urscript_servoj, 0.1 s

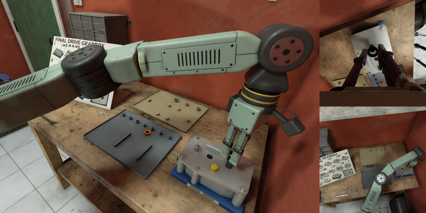R joints 34 108 92 45 75 102 36, 585 -558 132, -1 1 -100, -90 43 1, 28. Torso joints 615. Base. Camera 250 -512 432, 76 37 -54, 46 -89 4
servoj([0.5917, 1.8916, 1.6029, 0.7769, 1.3128, 1.7831, 0.6237])
rq_move(196)
set_torso([0.615])
set_base([0.000, 0.000, 0.0000])

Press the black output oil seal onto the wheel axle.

servoj([0.5825, 1.8848, 1.6033, 0.7947, 1.3162, 1.7696, 0.6165])
rq_move(215)
set_base([0.000, 0.000, -0.0002])
